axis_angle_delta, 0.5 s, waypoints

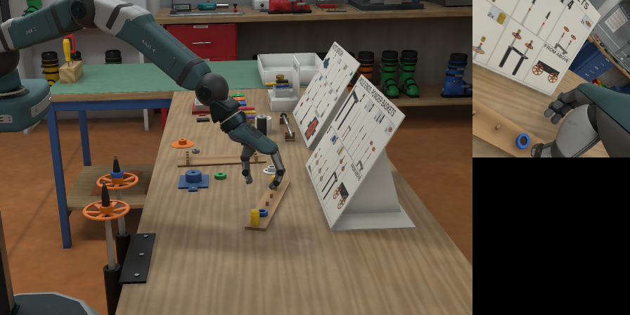R 731 -312 97, -1 1 -100, 90 -44 -1, 44, tips 15 17 124, 24 77 125, 6 76 126. Base. Camera 644 -1673 631, 2 94 -33, 100 -3 -2

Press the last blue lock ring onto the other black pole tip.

position: 0.1 0.1 -2.8; rotation: -0.52 -0.57 0.64 0.8; gripper: 4.5; thumb: 0.0 0.0 0.0; index: 0.0 0.0 0.0; middle: 0.0 0.0 0.0
base: 0.0 0.0 0.0
